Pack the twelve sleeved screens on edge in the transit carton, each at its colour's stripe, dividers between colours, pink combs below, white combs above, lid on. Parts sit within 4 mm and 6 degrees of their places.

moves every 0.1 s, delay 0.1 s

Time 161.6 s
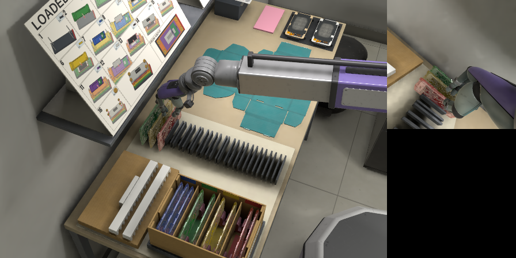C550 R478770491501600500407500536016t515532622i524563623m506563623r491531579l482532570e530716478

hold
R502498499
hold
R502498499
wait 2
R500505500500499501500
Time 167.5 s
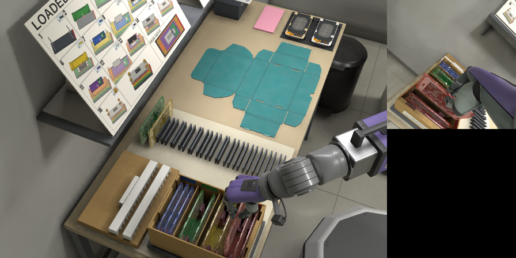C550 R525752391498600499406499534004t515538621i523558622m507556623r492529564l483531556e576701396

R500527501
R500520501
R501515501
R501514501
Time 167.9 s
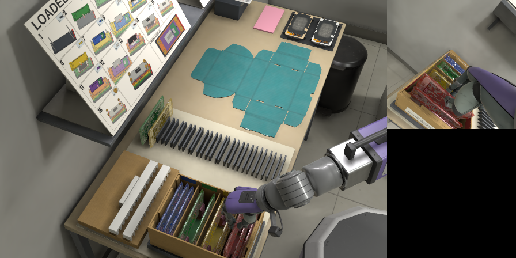C550 R525764391498600499406499534004t515538621i523558622m507556623r492529564l483531556e576711396

R501508501
hold
hold
hold
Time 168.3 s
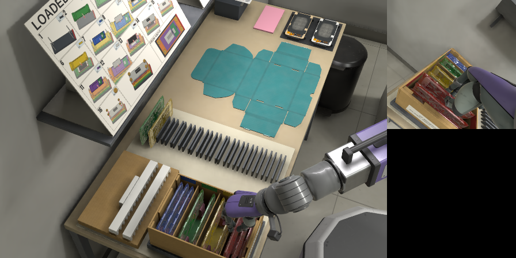C550 R525768391498600499406498534004t515538621i523558622m507556623r492529564l483531556e576714396

hold
R500499501
hold
R500500501
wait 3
Rt500504499i500499500m499497499
R500500501t500499500i500499500m500499500r500500501
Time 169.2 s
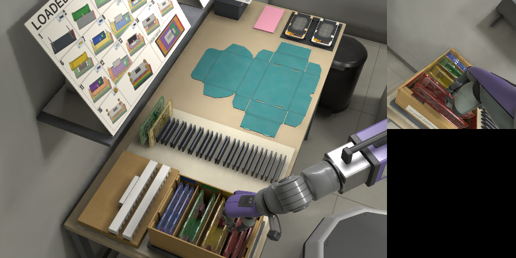C550 R525768391498600499406498534004t515538621i523558622m507556623r492529564l483531556e576714396

Ri500501500m500501500r500500501
Rr500500499
Rt500500499i500502501m500502500r500500499
Rt500499500m500502500
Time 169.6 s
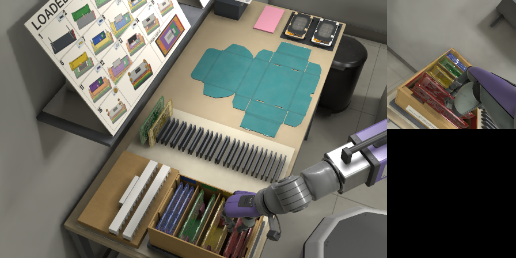C550 R524768391498600499406498534007t515536621i523559622m507557623r492529565l483531556e576714396

Rt500497500i500503501m500504500
Rm500505500
Rt500499500
R501494501m501505501
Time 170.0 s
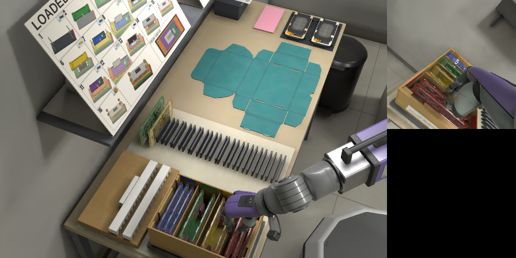C550 R524768391498600499406498534012t515534621i523562623m506559622r493529564l483531556e576714396

R501485501
R498480507r500500503l500500502
R492480517t500499500i500501500m499500500r499501507l499500505
R485485531t500498501r499501505l499500510
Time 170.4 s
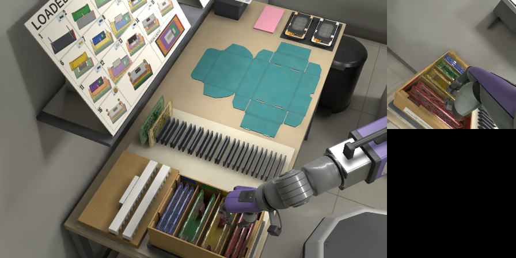C550 R524763392498600499406498534014t515534621i523562623m507564623r493529566l483531557e576711397

R478493543r499502509l499501507
R474498552i501501500l500501505
R472501555501501500500r500500505
R473501555r500501503l500501505
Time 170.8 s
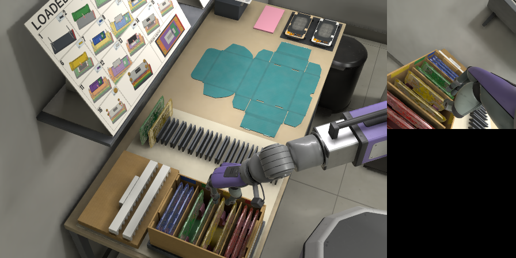C550 R515760409498600499406499534016t515532622i524563623m506563623r491531575l482532565e569708409

R473501555
R473501554l500500504
R473502554500501500500
R473504554
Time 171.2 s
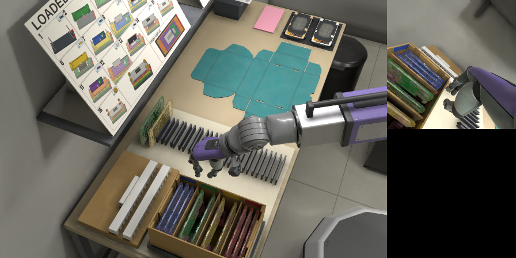C550 R504761431499600499406499534016t515532622i524563623m506563623r492532578l482532570e558708426

R474506553
R474507554
R473506554
R473506554501501500500
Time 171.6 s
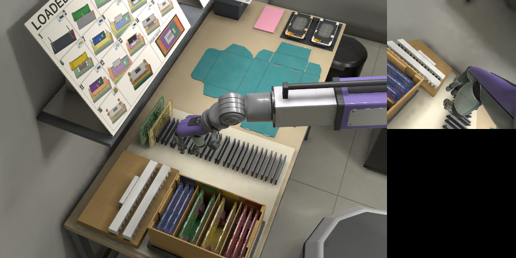C550 R492764452499600499406500535016t515532622i524563623m506563623r492532578l482532570e547711443

R474506553
R474507553
R474507553
R475506551
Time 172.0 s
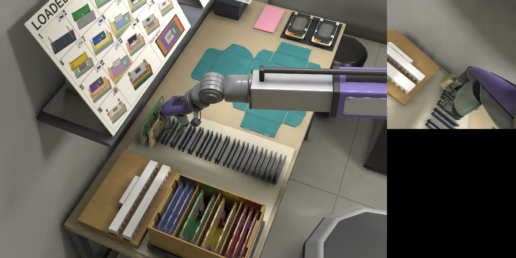C550 R481767473500600499406500535016t515532622i524563623m506563623r492532578l482532570e535713461

R477505547
R482504538
R487503528
R493501517
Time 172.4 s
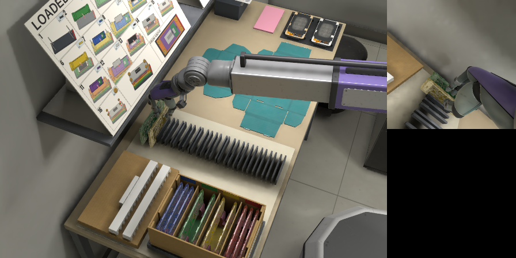C550 R472769491500600499406500535016t515532622i524563623m506563623r492532578l482532570e525716477

R497500508
R500499502
hold
hold
hold
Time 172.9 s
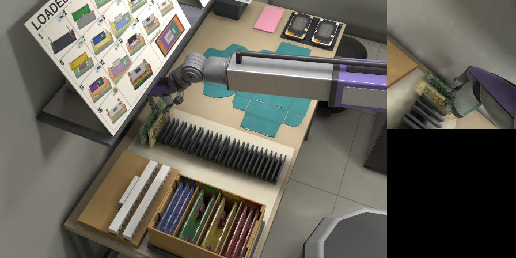C550 R471770494500600500406500535016t515532622i524563623m506563623r492532578l482532570e522716481

hold
R502498499
hold
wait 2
R501505500
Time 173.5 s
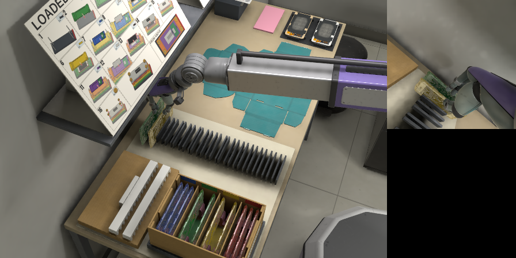C550 R471770494500600500407500535016t515532622i524563623m506563623r492532578l482532570e523716481

R501512500501501500500
R501516500
R501514500t500502500i500497500m500498500
R502509500t500505500i500494499m500495500
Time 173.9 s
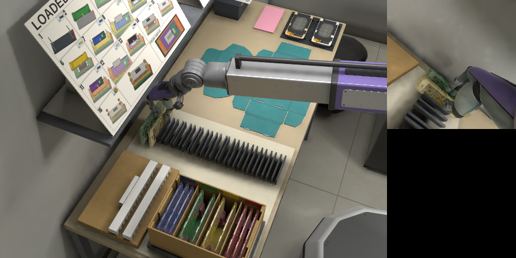C550 R471775494500600500407500536016t515532622i524563623m506563623r492532578l482532570e522720480

R502504500t500505500m500495500
Rt500505500i500495499m500495500
Rt500504500i500499500m500495500
Rt500499500m500495500
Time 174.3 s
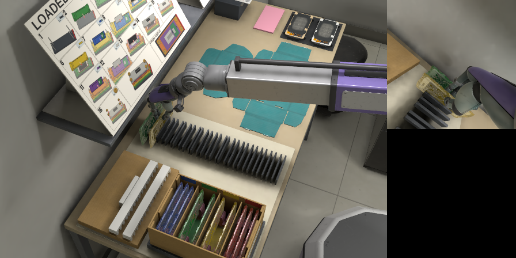C550 R471777494500600501407500536006t515537622i524558622m506558623r492532578l482532570e523723480

Rt500503498i499498499m500499499
Rt501508497i499495499m500497498r500499498l501500499
Rt502513495i499494498m500496497r500499496l501499496
Rt501513495i499494498m500494497l502499496
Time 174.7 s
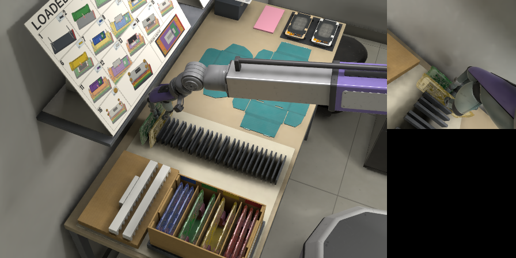C550 R471777494500600501407500536005t515537622i524557622m506557623r492531578l482532570e523723480

Rr500499496l502499496
Rr500499496l502500496
R501494500t501511496r500499496l501499496
R501485500r500499496l501499496
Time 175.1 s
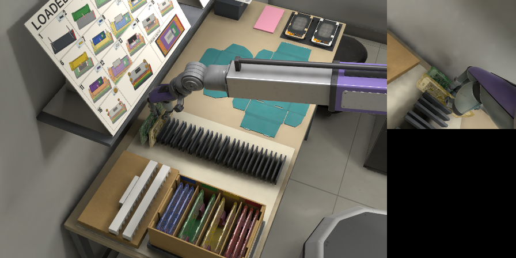C550 R471777494500600501407500536004t515538622i524557621m507556623r492530573l484531564e523723480

R502476499r500499496l500499496
R504470497
R511467489500499500500r500499496
R520467478r500499496l500501499
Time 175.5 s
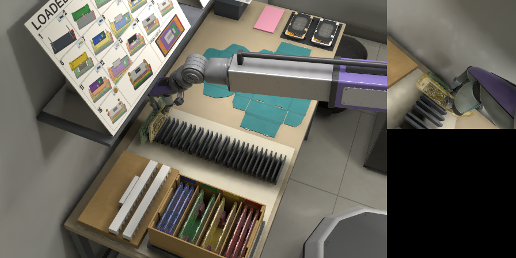C550 R472768493500600501407499536004t515538622i524557621m507556623r492529569l483530559e523716480

R527469468
R530471462r500500496l501501499
R531472460500499499500
R531473460
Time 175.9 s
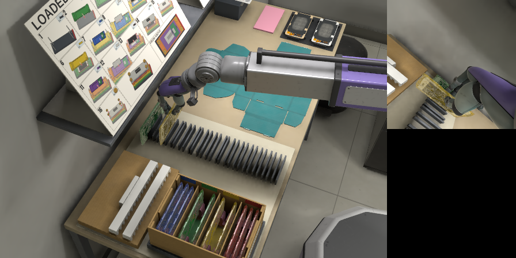C550 R482756480499600501407499536004t515538622i524557621m507556623r492528566l483531558e533706470

R531474459
R531475458499499500500
R529478456
R526483453
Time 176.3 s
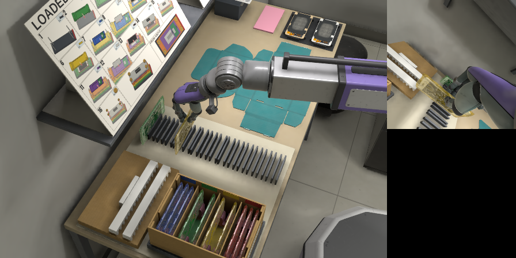C550 R494746464499600501406499534004t515538622i524557621m507556623r492528565l484531557e545697456

R522490450500499499500
R518495448
R515499446
R514500445499498500500
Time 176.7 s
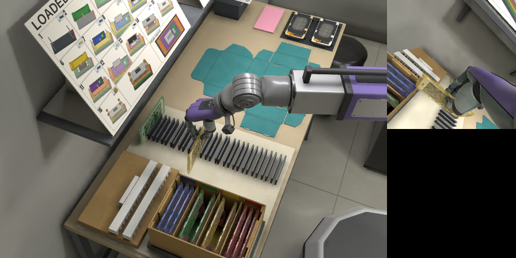C550 R502743443500600501406500534004t515538622i524557621m507556623r492528565l484531557e554693440

R515501445
R515501445
R514501445
R514501445500499499500
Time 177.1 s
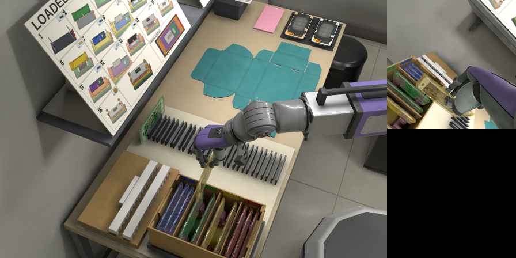C550 R508743421500600501405499532004t515538622i524557621m507556623r492528565l484531557e560694422

R513501448
R512501453499499500500
R510500463
R508500472499499500500
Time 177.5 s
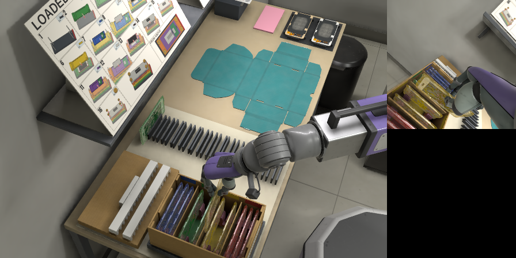C550 R512744401500600501405500531004t515538622i524557621m507556623r492528565l484531557e564694405

R505499483
hold
R501499499
hold
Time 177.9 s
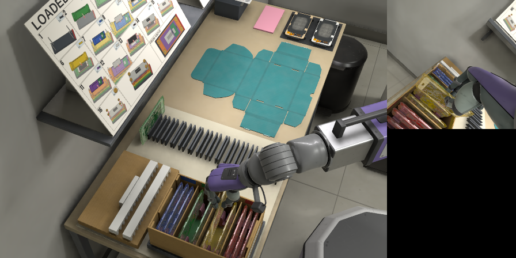C550 R514744395500600501405500531004t515538622i524557621m507556623r492528565l484531557e565695399

hold
hold
hold
R500499502
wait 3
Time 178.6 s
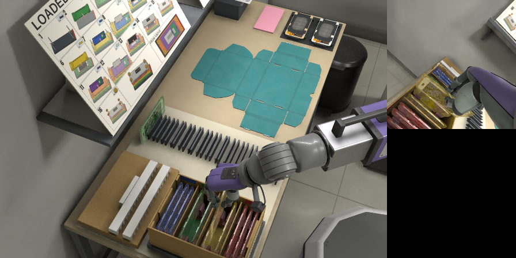C550 R514745395500600500405500531004t515538622i524557621m507556623r492528565l484531557e565695399

R501501501500503499500
R502504501500505499500
R502508501500505499500t502511496i499495499m499493497r500501497
R502512501500504499500
R501521501500503499500
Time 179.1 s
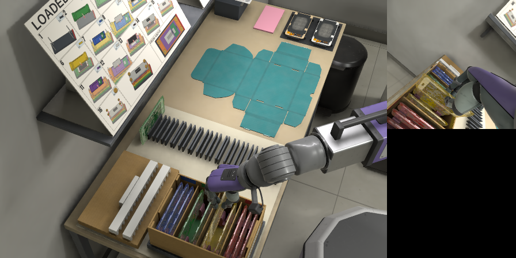C550 R514746395501600500406501535004t515538622i524557622m507556623r492529565l484531557e565696398

R501529501
R501532501
R501531501
R501525501
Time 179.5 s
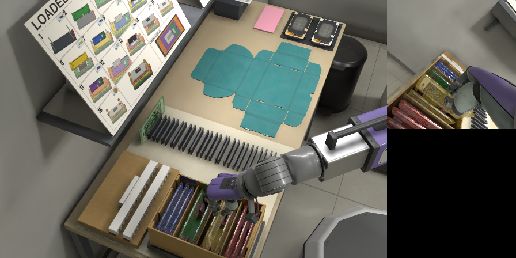C550 R514757396502600500407502538004t516538622i524557622m507556623r493529564l484531557e564704398

R501518501
R501514501
R501512500
R500507500
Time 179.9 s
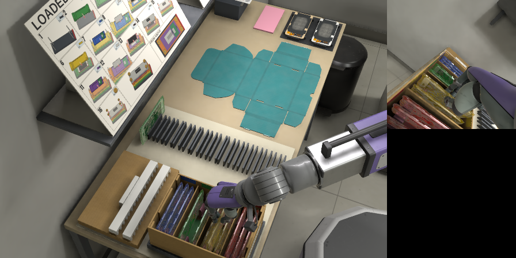C550 R514766396502600500407502538004t515538622i524557622m507556623r493529564l484531557e564712398

hold
hold
R501499501
hold
Rt500506498i500498499m499497498r500500499l500500501
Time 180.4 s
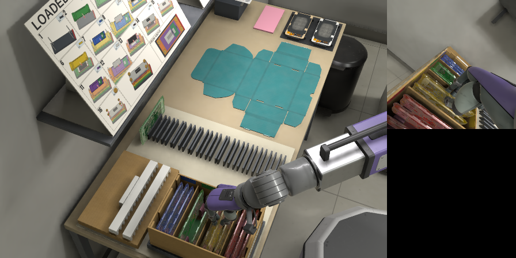C550 R514768396502600500407502538004t515538622i524556622m507556623r493529564l484531557e564713398

R501500500t499500500i500501500m500499500r500500499l500500499
Rt500499500m500501500r499500500l501500500
Rr499500500l501500500
Rt501499499i500501500m500501499r500500501l500500501
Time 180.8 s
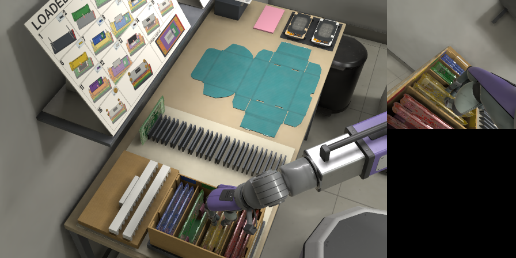C550 R514768396502600500407502538006t515536622i524558622m506557623r492529564l483531556e564714398

Rm500501500r501500500
Rt500495500i500505501m500505500l500500501
Ri500505501r499500503l500501505
Rt500497501m500504500r499499506l500500505
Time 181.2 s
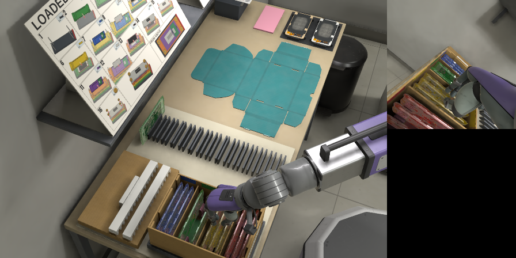C550 R514768396502600500407502538011t516534621i524560622m506560623r493529565l483531557e564714398

Rr499501509l499501510
R501498501t499497501i499501500l500500505
R500491501m500502501r499502505
R499482503r499502504l500501502
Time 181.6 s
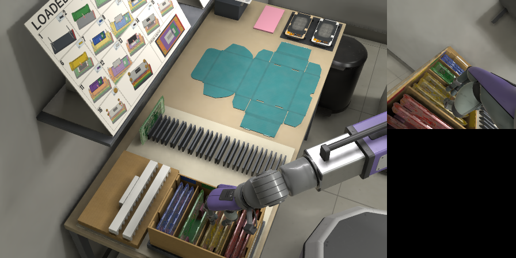C550 R514768396502600500407502538015t515533622i524563623m507563623r492530574l482531565e564713398

R496479511t500499500m500501500l500501505
R491482522t500501500l500501505
R483489536m500499500r500500501
R477495547
